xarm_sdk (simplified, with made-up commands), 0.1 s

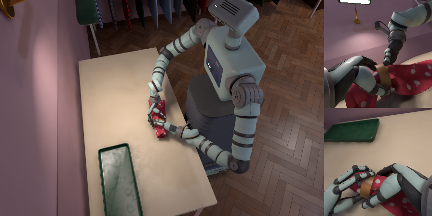R 387 53 51, -40 72 -57, 81 -2 -59, 78, tips 13 -6 104, 18 85 106, 3 84 105. L 384 73 50, 51 -63 -58, -67 12 -73, 57, tips 12 -5 104, 18 -75 106, 3 -74 105. Base. Camera 528 728 1133, -14 -57 -81, -97 23 0
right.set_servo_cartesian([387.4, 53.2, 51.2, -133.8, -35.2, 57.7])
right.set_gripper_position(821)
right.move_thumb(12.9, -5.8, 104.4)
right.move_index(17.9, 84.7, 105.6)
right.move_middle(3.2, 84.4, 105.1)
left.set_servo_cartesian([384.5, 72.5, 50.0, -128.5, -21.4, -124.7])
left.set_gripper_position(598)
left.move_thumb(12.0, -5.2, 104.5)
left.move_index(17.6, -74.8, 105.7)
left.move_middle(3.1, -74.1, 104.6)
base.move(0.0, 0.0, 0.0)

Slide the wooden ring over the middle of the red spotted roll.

right.set_servo_cartesian([388.8, 62.5, 52.3, -135.2, -35.5, 58.6])
right.set_gripper_position(824)
right.move_thumb(12.9, -6.0, 104.3)
right.move_index(18.0, 85.2, 105.5)
right.move_middle(3.2, 84.7, 104.9)
left.set_servo_cartesian([384.2, 72.3, 50.3, -128.5, -21.4, -124.7])
left.set_gripper_position(442)
left.move_thumb(13.6, -32.2, 100.6)
left.move_index(16.7, -55.5, 103.6)
left.move_middle(2.9, -65.3, 103.4)
base.move(-0.1, -0.1, 0.0)
